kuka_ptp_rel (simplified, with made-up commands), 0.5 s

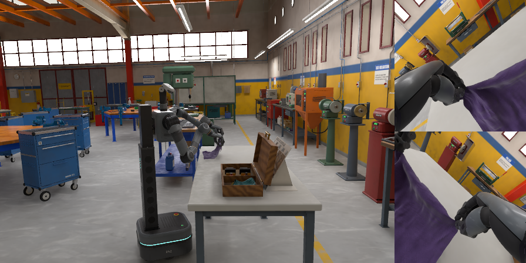R joints 14 15 -39 123 -19 -94 51, 522 -85 920, 21 -3 -98, 96 -17 21, 0, tips 18 44 121, 25 58 124, 6 54 122, -14 43 56. L joints 76 77 -91 122 33 -38 74, 606 127 956, 21 -8 -97, -91 35 -22, 0, tips 17 -47 120, 24 -55 124, 6 -53 123, -14 -43 56. Torso joints 621. Base. Camera -395 -2453 1429, 28 95 -15, 96 -29 -3

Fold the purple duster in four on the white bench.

R: PTP_REL {A1 5.87, A2 -0.52, A3 2.86, A4 1.24, A5 -0.88, A6 -1.48, A7 -2.67}
L: PTP_REL {A1 2.31, A2 2.10, A3 4.05, A4 -1.03, A5 0.99, A6 3.56, A7 -1.79}
